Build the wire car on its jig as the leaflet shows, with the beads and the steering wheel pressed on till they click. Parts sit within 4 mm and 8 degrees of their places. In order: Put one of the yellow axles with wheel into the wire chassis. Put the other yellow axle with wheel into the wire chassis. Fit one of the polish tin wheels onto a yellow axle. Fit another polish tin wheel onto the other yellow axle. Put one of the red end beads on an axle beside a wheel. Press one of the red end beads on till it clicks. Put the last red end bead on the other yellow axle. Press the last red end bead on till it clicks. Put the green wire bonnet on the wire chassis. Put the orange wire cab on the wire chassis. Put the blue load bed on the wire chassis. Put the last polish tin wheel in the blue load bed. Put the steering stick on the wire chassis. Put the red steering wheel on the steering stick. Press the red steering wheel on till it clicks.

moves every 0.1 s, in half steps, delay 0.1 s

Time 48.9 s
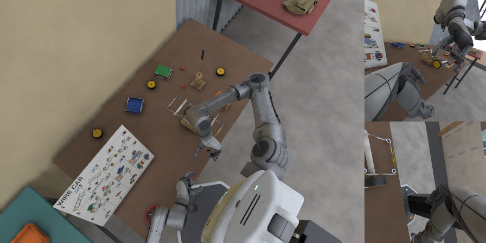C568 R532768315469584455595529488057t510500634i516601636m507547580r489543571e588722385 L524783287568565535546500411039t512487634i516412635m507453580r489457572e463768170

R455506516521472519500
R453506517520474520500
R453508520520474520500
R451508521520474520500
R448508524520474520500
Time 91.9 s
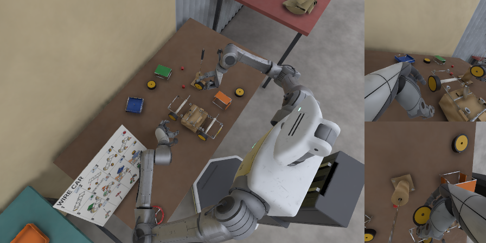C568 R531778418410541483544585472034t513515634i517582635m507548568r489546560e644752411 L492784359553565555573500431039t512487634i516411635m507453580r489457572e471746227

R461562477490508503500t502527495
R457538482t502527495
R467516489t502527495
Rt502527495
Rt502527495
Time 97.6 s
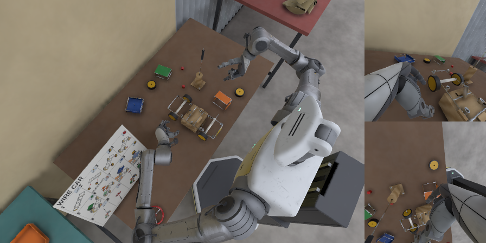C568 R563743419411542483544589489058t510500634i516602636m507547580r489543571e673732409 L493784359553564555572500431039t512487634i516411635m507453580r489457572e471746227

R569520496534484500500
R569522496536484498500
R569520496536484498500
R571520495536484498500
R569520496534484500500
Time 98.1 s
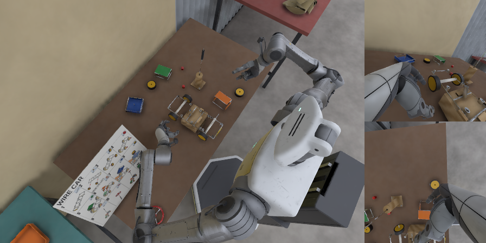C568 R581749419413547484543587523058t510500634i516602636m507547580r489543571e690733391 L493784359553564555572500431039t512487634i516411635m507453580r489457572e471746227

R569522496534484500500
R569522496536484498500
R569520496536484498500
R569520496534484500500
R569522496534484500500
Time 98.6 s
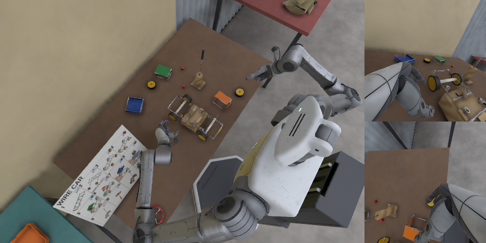C568 R599755418416553486538575555058t510500634i516602636m507547580r489543571e703734364 L493784359553564555572500431039t512487634i516411635m507453580r489457572e471746227

R569522496536484501500
R569520496536486501500
R571520495534486500500e500512378
R571520495536484498500e478536382
R569522496537484500500e462546387
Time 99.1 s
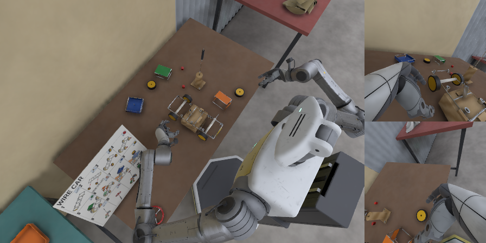C568 R617760418418556491528554579058t510500634i516602636m507547580r489543571e705737333 L493784359553564555572500431039t512487634i516411635m507453580r489457572e471746228

R566524496536484501500e447556397
R559526496534484500500e443552415
R548530497534484500500
R524540499534484500500
R496552501534484500500e455540466
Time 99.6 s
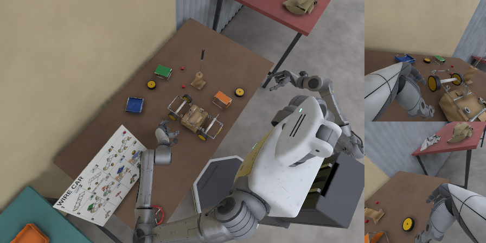C568 R632767418419558497515526595058t510500634i516602636m507547580r489543571e692749313 L492784359553564555572500431039t512487634i516411635m507453580r489457572e471746228

R458556504529488499500e454546484
R425554506520492500500e471532504
R405550505513494501500e487520519
R404550504510496500500e490518527
R414544504507496500500e494518532
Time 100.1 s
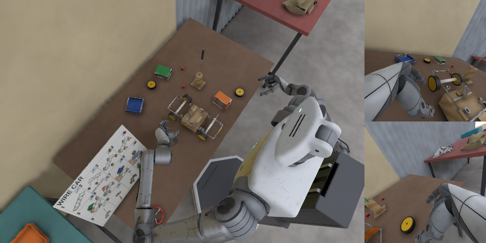C568 R616781420419559500506507600058t510500634i516602636m507547580r489543571e685757314 L492784359553564555573500431039t512487634i516411635m507453580r489457572e471746228

R425536503506498501500e489520528
R453522500504498499500e487518517
R480508500e489512505
Re498502501
R502498499
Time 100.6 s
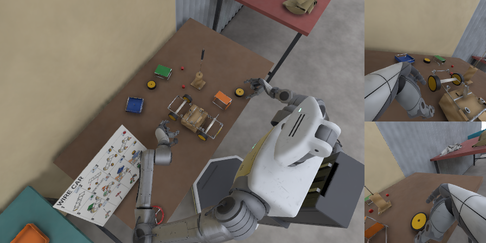C568 R603788421419559501504503600058t510500634i516602636m507547580r489543571e683760318 L493784359553564555572500431039t512487634i516411635m507453580r489457572e471746228

hold
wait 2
R502500499
hold
hold
R486518501t500499500e496506508
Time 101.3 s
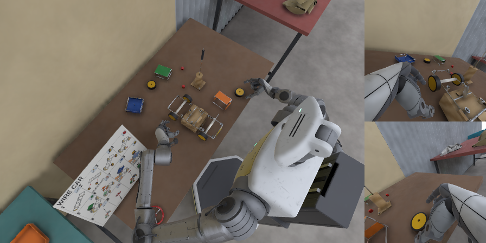C568 R603788421419559501504503600058t510500634i516602636m507547580r489543571e683760318 L493784359553564555572500431039t512487634i516411635m507453580r489457572e471746228

R470538500498500501500t500503500i500497500e501506519
R464544499i501496500e495510521
R472536498t501504500e488514511
R483520497t500503500i500496500e487512502
Rt501503500i500496500e493504500
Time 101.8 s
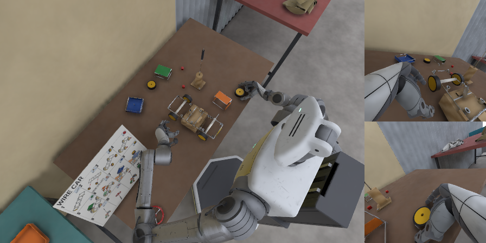C568 R596797421419558501504504600052t511504634i516597636m507547580r489543571e681763321 L493784359553564555572500431039t512487634i516411635m507453580r489457572e471746228

Rt501503500i500496500
Rt501503500i500496500
Rt501504500i500496500
Ri500496500
Rt501504500i500495500
Ri500496500
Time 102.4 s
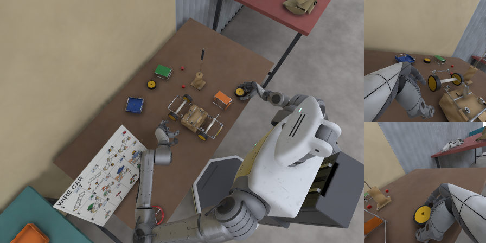C568 R596797421419558501504504600042t512510634i516589636m507547580r489543571e681762321 L492784359553564555572500431039t512487634i516411635m507453580r489457572e471746228

Rt501503500i500495500
Ri500495500
Rt501503500i500495500
Ri500499500
Rt500507500i501491499m500500499r500500499
Rt501517498i502482496m500500496r500500497
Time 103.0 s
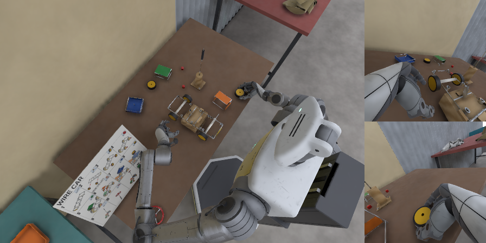C568 R596797421419558501504504600036t512513634i516584636m507547580r489543571e681762321 L493784359553564555572500431039t512487634i516411635m507453580r489457572e471746228

Rt502525496i503474494
Rt501526496m500500496r500500497
Rt502527495i502475494m500500497r500500497
Rt502527495m500500497r500500497
R502494499t502526495i502474494m500500497r500500497
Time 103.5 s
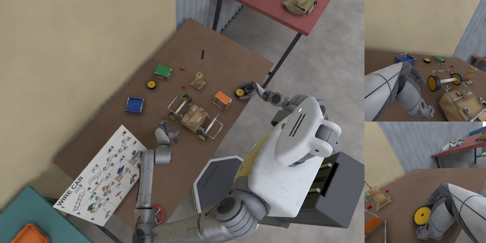C568 R596797421419559501504504600034t513514634i517581635m507547575r489544567e681762321 L493784359553564555572500431039t512487634i516411635m507453580r489457572e471746228

R502472499498500501500t502526496m500500497r500501497
R502446493495500504500t501526496m500500497r500501497
R509432481484500509500t501526496m500500497
R514430468473500515500t501526495m500501497r500501498
R517430463467500519500t501526495
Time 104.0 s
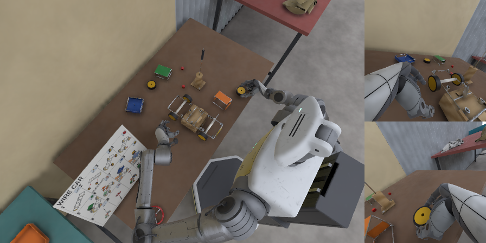C568 R597788419417556498504509600034t513514634i516581635m507547570r489545562e683760321 L492784359553564555572500431039t512487634i516411635m507453580r489457572e471746228

R516432461465500520500t501526495m500501499r500501499e531470495
R516434461465500520500t501526495m500501499r500501499e529470496
R512438462464498519500t501526495
R508446464465500516500t501526495
R507454465463500514500t501526496
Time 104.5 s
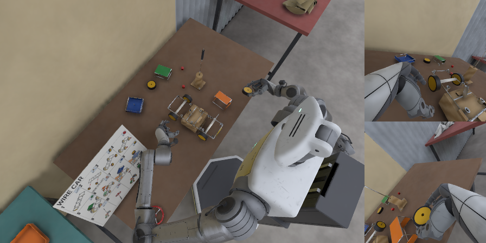C568 R600769408409538483500541591035t513514634i516581635m507549568r489546560e693751320 L493784358553564555572500431039t512487634i516411635m507453580r489457572e471746228

R504460468461502511500t501526496
R501464467460502510500t501526495
R498468470462502508500t501526495
R496472471462502506500t501527495
R494476472462502503500t501526495
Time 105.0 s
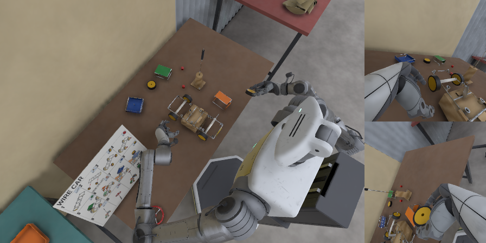C568 R600760400406523475498569572035t513514634i516581635m507549567r489546560e699743324 L493784359553564555572500431039t512487634i516411635m507453580r489457572e471746228

R491480474463504500500t501526495
R489486475462506498500t501526495
R487490475462506496500t501526496
R484494472462506496500t500526496
R481498471462504493500t500526495
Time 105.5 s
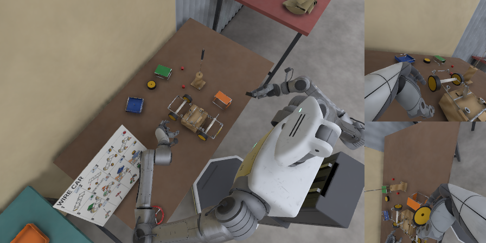C568 R598756394405516474502588547035t513514634i516581635m507549567r489546560e703738331 L493784359553564555572500431039t512487634i516411635m507453580r489457572e471746228

R478500467462502493500t500526495
R474502465462502493500t500527495
R469504458462500493500t500526495
R465506452461498491500t500526495
R461510450461496491500t500526495
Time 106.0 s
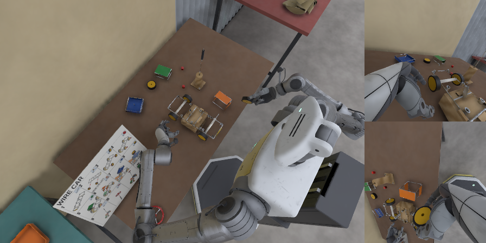C568 R590756384405512472509599512035t513514634i516581635m507549567r489546560e704737345 L493784359553564555573500431039t512487634i516411635m507453580r489457572e471746228

R460514452463496490500t500526495
R460520460466500488500t500526495e474528559
R461528467467504482500t500526495e468532561
R464536484472510479500t500526495
R467544502478514474500t500526495
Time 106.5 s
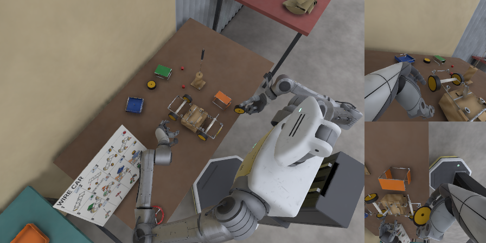C568 R580762373406514469520596480035t513514634i516581635m507549567r489546560e698744360 L493784359553565555573500431039t512487634i516411635m507453580r489457572e471746228

R471550518486516471500t500526496
R477552529491518467500t500526496
R479552535495520466500t500526495
R479552535497520465500t500527495
R474554532496520468500t500527495
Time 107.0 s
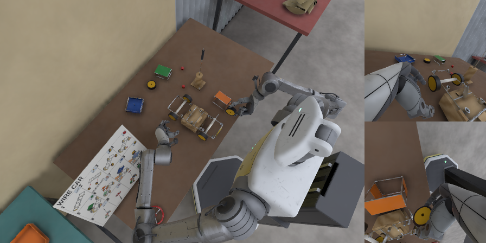C568 R573776381408536482540585466035t513514634i516581635m507549567r489546560e687749376 L493784359553565555573500431039t512487634i516411635m507453580r489457572e471746228

R467552526497518472500t499527495
R461542511500510483500t499527495
R460528497500504493500t499527495
R474514492t499527495
Rt499527495
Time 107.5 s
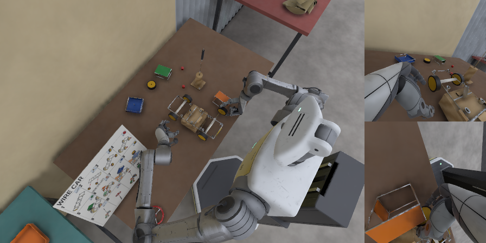C568 R564788385414550491549577459035t513514634i516581635m507549567r489546560e675756384 L492784359553565555572500431039t512487634i516411635m507453580r489457572e471746227

Rt499527495
R502498499t499526495
Rt499526495
R498498497502498499500t499527495
R494496495t499527495
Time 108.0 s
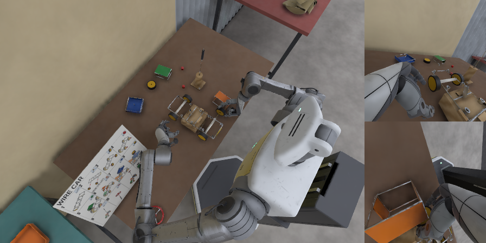C568 R563788384414550490549577460035t513514634i516581635m507549567r489546560e674756384 L493784359553564555572500431039t512487634i516411635m507453580r489457572e471746227

R492496489t499526495
R492498486500498500500t499526495
R491498484t499526495e486514498
R489498485t499526495
R487498482t499526495
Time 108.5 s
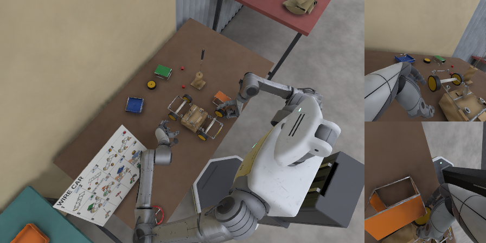C568 R561788382414550490550577460035t513514634i516581635m507549567r489546560e671759385 L493784359553564555572500431039t512487634i516411635m507453580r489457572e471746227

R485498476t499526495
R484498472t498526495
R484498475t498526495
R490498483t498526495
Rt498526495
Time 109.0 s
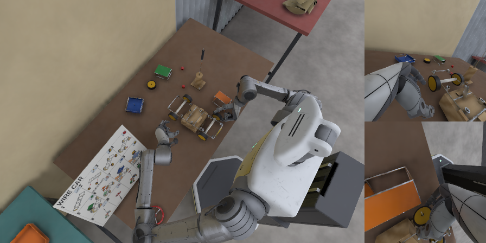C568 R557788376414551490550577460035t513514634i516581635m507549567r489546560e667762384 L492784359553564555572500431039t512487634i516411635m507453580r489457572e471746227

Rt498526495
Rt498526495
Rt498520497i503480496
Rt499507499i501493499
Rt500499500i499500500
Ri499501500
hold
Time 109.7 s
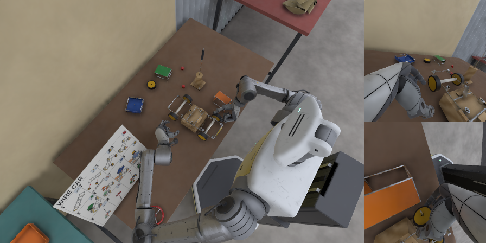C568 R557788376414550490550577460037t512512634i516583635m507549567r489546560e667762384 L492784359553564555572500431039t512487634i516411635m507453580r489457572e471746227

Rt500499500i500501500
Rt499498500i500503500
Rt499494500i500509500m500499504r500499503
Rt499494500i501510500m500498507r500498506
Rt500497500m500498508r500498508
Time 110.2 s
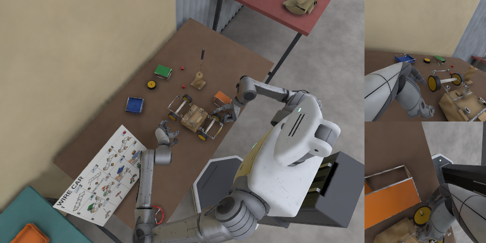C568 R557788376414550490550577460045t512508634i516590636m507548570r489545562e667762384 L493784359553564555572500431039t512487634i516411635m507453580r489457572e471746227

Rt500501500m500500507r500499506
Rm500500505r500499505
hold
Rm500500502
R504496499
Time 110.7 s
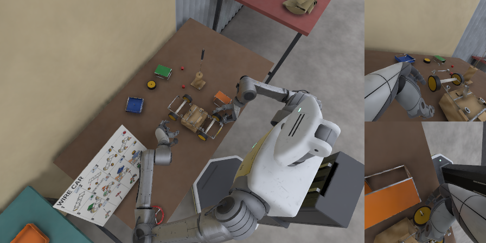C568 R557788376414550490550577460047t511507634i516594636m507547579r489543571e667762384 L493784359553564555572500431039t512487634i516411635m507453580r489457572e471746227

R518478501
R532454506
R525428514500496497500
R505410521501492494500
R479400528502486493500e427474596
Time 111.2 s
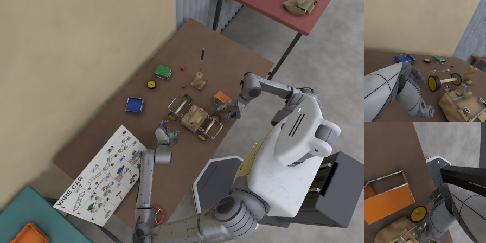C568 R562780378415551489551577461047t511507634i516594636m507547580r489543571e670757388 L493784358553564555572500431039t512487634i516411635m507453580r489457572e471746227

R464398532503482490500e406454619
R457410526505476486500e398422635
R459428518506470481500e397398633
R464450512508468477500e403398611
R468466506508468477500e406404584
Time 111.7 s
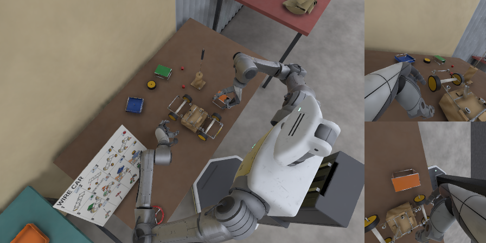C568 R553756384426562475567570476047t511507634i517594636m507547580r489543571e643736423 L492784359553564555573500431039t512487634i516411635m507453580r489457572e471746227

R470478502509468478500e409414565
R473486500511468477500e409424552
R473490497511468477500e408432540
R473492497508468477500e408436530
R472494496508468477500e411440523
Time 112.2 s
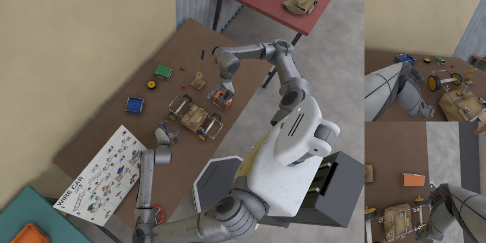C568 R547753384446577464582557500047t511507634i517594636m507547580r489543571e625720434 L492784359553564555573500431039t512487634i516411635m507453580r489457572e471747227

R472494496511468477500e409440517
R474492495511468477500e408442510
R474494495511470477500e408444503
R474494495511470477500e409444497
R472494496511470477500e410442492
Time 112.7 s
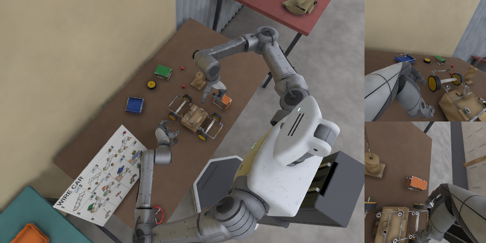C568 R541752383474588460588539528047t511507634i517594636m507547580r489543571e601705437 L492784359553564555573500431039t512487634i516411635m507453580r489457572e471746227

R472494496509468478500e409442485
R473496497509468478500e413444479
R474498502509468478500e418444476
R474498505506468478500e420442472
R473500510506468478500e424442467 Le496498505
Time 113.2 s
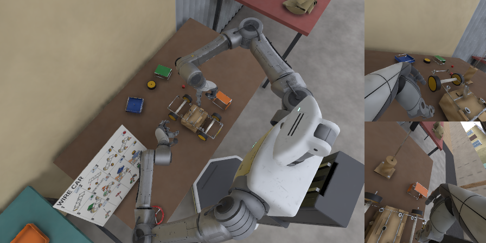C568 R534752383507593465581516557047t511507634i517594636m507547580r489543571e576687432 L492784358553564555572500431039t512487634i516411635m507453580r489457572e471746227

R471502514505468479500e430446465
R471504519505468479500e430450459
R474504522503466480500e438450459
R474504529503466480500e440450455
R472506533500466480500e439456451
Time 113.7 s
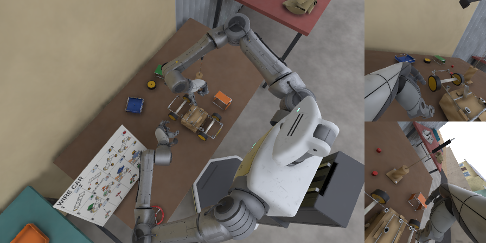C568 R528753388534590473562500579047t511507634i517594636m507547580r489543571e559674422 L492784358553564555572500431039t512487634i516411635m507453580r489457572e471746227

R473508537500466480500e443462450
R474510542499466481500e449466451
R474512546497466480500e451474449
R473512547496466481500e451476447
R473512547496466481500e453490450
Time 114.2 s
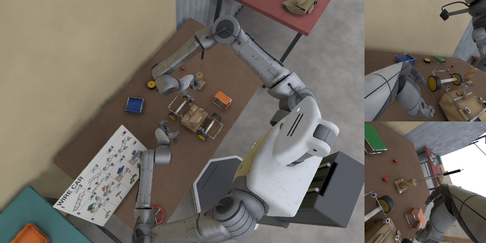C568 R521755400558580485535492593047t511507634i517594636m507547580r489543571e546665409 L492784358553564555573500431039t512487634i516411635m507453580r489457572e471746227

R473512547496466481500e464504462
R473516547496466481500
R474520549496466481500
R474528549496464481500
R471540549497464482500
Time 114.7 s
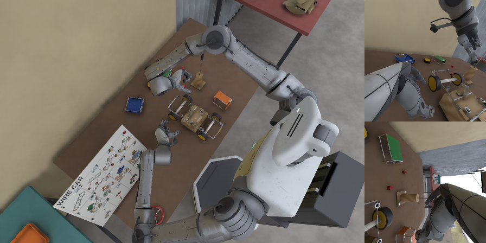C568 R514759413574568501505493600047t511507634i517594636m507547580r489543571e538669401 L492784358553564555573500431039t512487634i516411635m507453580r489457572e471746227

R467560546499466481500e475572479
R464576546500468483500
R465596540501474487500
R468602531501480494500
R474596522500486497500
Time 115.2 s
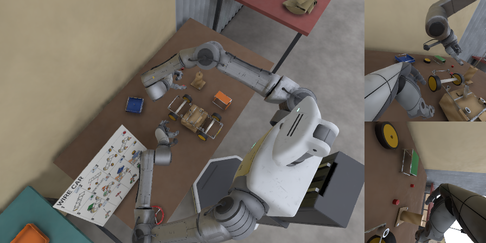C568 R505776425581555520479496598047t511507634i517594636m507547580r489543571e532691394 L492784358553564555573500431039t512487634i516411635m507453580r489457572e471746227

R480578517502488499500e493598470
R492548509e501566484
R501522502501496502500
hold
hold
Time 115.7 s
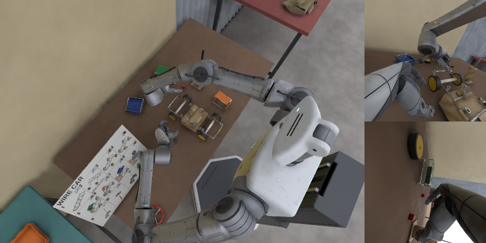C568 R501789429581553526472496596047t511507634i517594636m507547580r489543571e531703390 L492784358553564555572500431039t512487634i516411635m507453580r489457572e471746227

hold
hold
R506500501
R506500501
hold
hold
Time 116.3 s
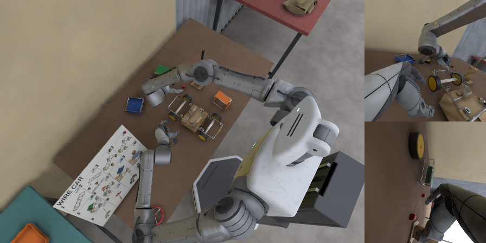C568 R501790429580554526472495596047t511507634i517594636m507547580r489543571e531703391 L492784358553564555572500431039t512487634i516411635m507453580r489457572e471746227

R518516501t500501500i500499500
R532532506t501505500i500495500
R536538508t501508500i499492500
R530528508t502510500i500490500
R521516505t502510500i500489500
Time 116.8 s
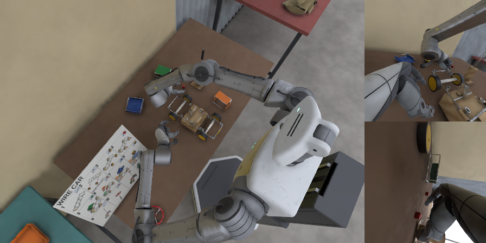C568 R506796430580554526472495596038t512513634i516588636m507547580r489543571e534706393 L492784358553564555572500431039t512487634i516411635m507453580r489457572e471746227

Rt501509500i500489500
R503498500t501507501i500495500
Rt501506501i500495500
Rt500502499i501492498m500500499
Rt500500499i500498500m500500501
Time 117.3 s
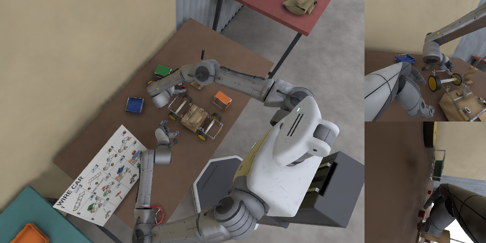C568 R508797430580554526472495596019t514525635i516576636m507547580r489543571e534706394 L492784358553564555572500431039t512487634i516411635m507453580r489457572e471746227

Rt500502500i500499500m500500501
R503496500t501511498i501492498m500500499r500501499
Rt500499500i500501500m500501500r500500501
Rt500501500i500501500r500500501
Rt499496501i499505501m500500501
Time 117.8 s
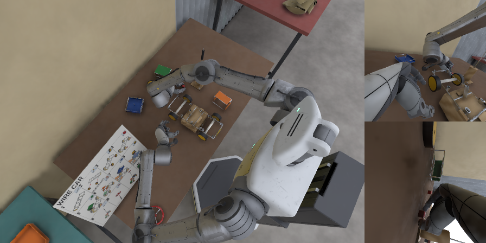C568 R508797430580554526472495596013t515529633i517571635m507547580r489543571e534706394 L492784358553564555572500431039t512487634i516411635m507453580r489457572e471746227

hold
Rt500501501i499499501
Rt501505500i500497500
Ri500495500
Rt501505500i500495500
Rt501504500i500496500
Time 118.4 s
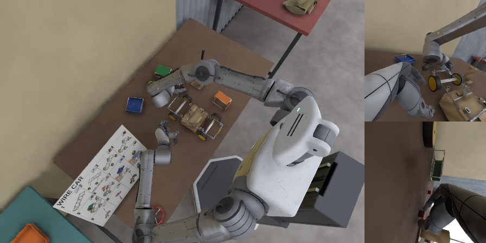C568 R508797430580554526472495596011t515532634i517571635m507547580r489543572e534706394 L492784358553564555572500431039t512487634i516411635m507453580r489457572e471746227

Ri500495500
Rt501504500i501495500
Rt500501500i500498500
Rt501506498i501495498m500500498r500500499
Rt501510497i501491497m500500496r500500497
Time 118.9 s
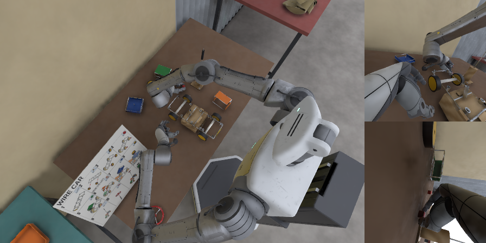C568 R508797430580554526472495596005t516535634i517566636m507547580r489543571e534706394 L492784358553564555572500431039t512487634i516411635m507453580r489457572e471746227

Rt501511496i502490496
Rt501511497i502489497m500500497r500500497
Rt501511497m500500497r500500497
Rt501511497m500500497r500500497
Rt501511497m500500497r500500497
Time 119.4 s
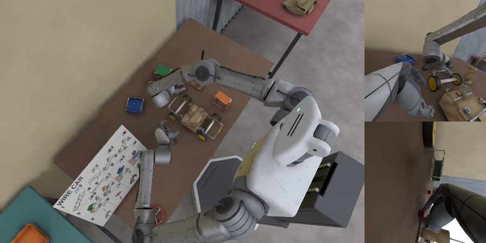C568 R508797430580554526472495596003t516536634i517565636m507547574r489543566e534706394 L492784358553564555572500431039t512487634i516411635m507453580r489457572e471746227

R503484500497500500500t501510497i501489496m500500497r500501497 L509502508502500499500
R503458500494500502500 L521510525505502496500
R506436501486504505500t501510497m500500497r500501497 L529512533505502496500
R510430500477508509500 L527506530
R513430498469510512500t501511497m500501497r500501498 L517500517
